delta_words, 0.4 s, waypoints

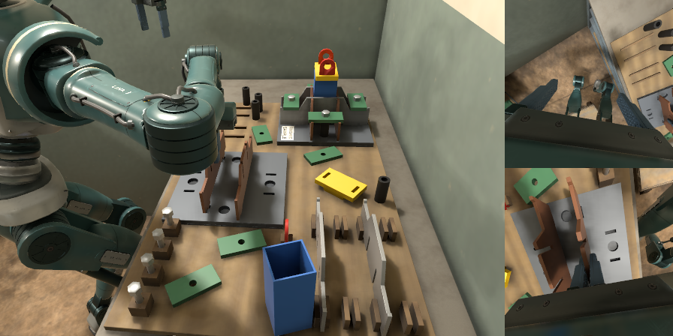R -112 451 649, -2 98 -18, -99 0 11, 6. L -302 282 1076, 0 100 0, 68 0 -73, 110. Base. Camera 549, -3 60 80, 100 5 0

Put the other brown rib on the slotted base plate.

R down 1 tipaway 0 close 6 L right 0 B500500500
